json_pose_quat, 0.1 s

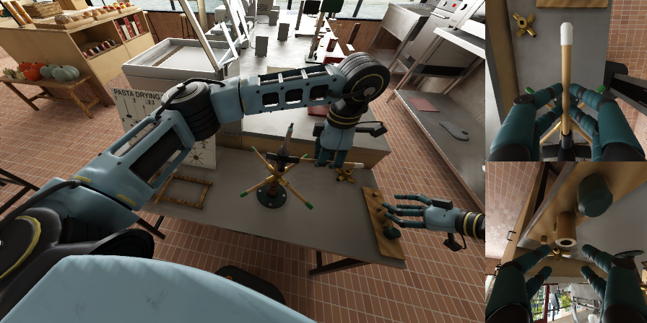R 507 -348 871, 45 53 -72, -76 65 0, 44, tips 18 -30 131, 19 30 131, -19 31 131, -19 -30 131. L 471 -77 1021, 2 -11 -99, -99 -17 0, 5, tips 19 11 130, 19 -11 131, -19 -11 131, -19 11 130. Base. Camera 124 26 1369, 58 24 -78, 37 -93 0
{"right": {"position": [0.507, -0.348, 0.871], "rotation": [0.339, -0.390, 0.842, 0.156], "gripper": 0.044, "thumb": [0.018, -0.030, 0.131], "index": [0.019, 0.030, 0.131], "middle": [-0.019, 0.031, 0.131], "ring": [-0.019, -0.030, 0.131]}, "left": {"position": [0.471, -0.077, 1.021], "rotation": [0.036, 0.762, -0.645, 0.044], "gripper": 0.005, "thumb": [0.019, 0.011, 0.130], "index": [0.019, -0.011, 0.131], "middle": [-0.019, -0.011, 0.131], "ring": [-0.019, 0.011, 0.130]}, "base": [0.000, 0.000, 0.000]}

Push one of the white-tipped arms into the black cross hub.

{"right": {"position": [0.507, -0.349, 0.871], "gripper": 0.045, "index": [0.019, 0.031, 0.132], "middle": [-0.019, 0.030, 0.131]}, "left": {"position": [0.470, -0.071, 1.020], "rotation": [0.037, 0.762, -0.645, 0.043], "gripper": 0.000, "thumb": [0.019, -0.011, 0.119], "index": [0.019, 0.021, 0.112], "middle": [-0.019, 0.020, 0.112], "ring": [-0.019, -0.019, 0.110]}}
